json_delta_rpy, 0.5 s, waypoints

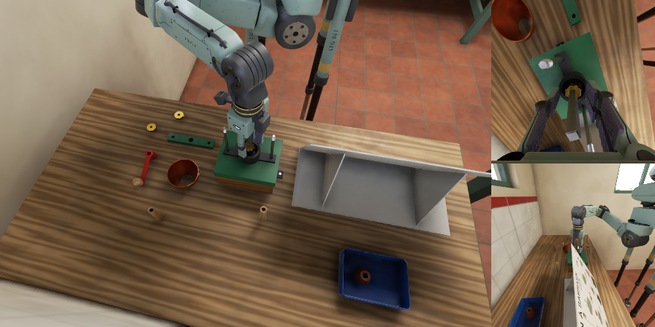R 581 -61 151, 0 0 -100, -91 41 0, 45. Base. Camera 932 11 725, -45 -11 -89, -19 98 -2

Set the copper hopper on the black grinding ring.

{"arm": {"position": {"x": 1.5, "y": -5.9, "z": 95.8}, "rotation": {"roll": -0.1, "pitch": -0.1, "yaw": 0.3}}, "base": {"forward": -0.1, "left": 0.0, "turn_left": 0.0}}
